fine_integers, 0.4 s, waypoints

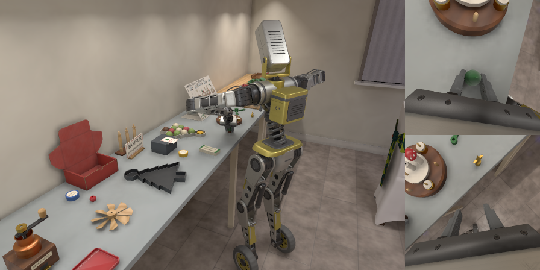R 378 -292 121, 37 0 -93, -1 -100 0, 50. L 398 7 18, 34 -41 -85, -77 -64 0, 32. Base. Camera -970 1142 774, 76 -50 -41, -55 -83 -1
37817,-29185,12100,30816,-149,5984,5004,39824,708,1786,25471,-11974,7298,3246,0,0,0

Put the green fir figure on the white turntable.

37799,-29230,12159,30820,32,5993,5004,41490,-399,5786,25477,-11969,7305,2246,-5,-11,-1
